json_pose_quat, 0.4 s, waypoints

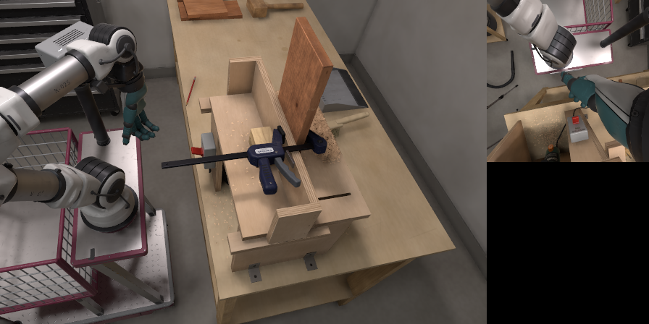R 458 -110 1218, 56 -55 -62, -44 43 -79, 0, tips 64 96 80, 23 81 105, 5 84 111, -13 78 106. Camera 494 -656 1866, 20 55 -81, 97 -22 9
{"arm": {"position": [0.458, -0.110, 1.218], "rotation": [0.171, -0.347, 0.830, -0.403], "gripper": 0.000, "thumb": [0.064, 0.096, 0.080], "index": [0.023, 0.081, 0.105], "middle": [0.005, 0.084, 0.111], "ring": [-0.013, 0.078, 0.106]}}

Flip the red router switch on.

{"arm": {"position": [0.434, -0.111, 1.255], "rotation": [0.167, -0.345, 0.830, -0.405], "ring": [-0.013, 0.079, 0.106]}}
